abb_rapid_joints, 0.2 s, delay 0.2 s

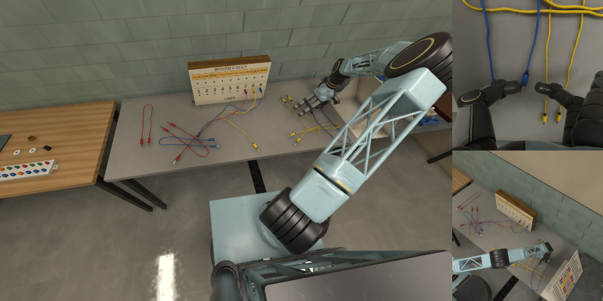R joints 56 54 30 80 -24 53 -123, 698 -473 39, 6 7 -100, -17 98 6, 26, tips 0 -26 158, 30 125 157, 0 24 160, -30 125 157. Torso joints 494. Base. Camera 9 194 781, 52 -8 -85, -14 -99 0
MoveAbsJ [56.4,53.7,30.3,79.6,-23.9,53.2,-122.5], vmax, fine, tool0;
g_MoveTo 26.4;
Set_thumb [0.0,-26.1,158.0];
Set_index [30.3,125.1,156.6];
Set_middle [0.0,23.6,160.1];
Set_ring [-30.3,124.8,157.0];
Set_torso [494.5];
Set_base [0.0,0.0,0.0];

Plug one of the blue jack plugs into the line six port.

MoveAbsJ [56.4,53.7,30.2,79.5,-23.9,53.0,-122.4], vmax, fine, tool0;
g_MoveTo 26.5;
Set_thumb [0.0,-26.2,157.9];
Set_index [30.3,125.1,156.7];
Set_middle [0.0,23.5,160.2];
Set_ring [-30.3,124.7,157.1];
Set_base [0.2,0.0,0.0];
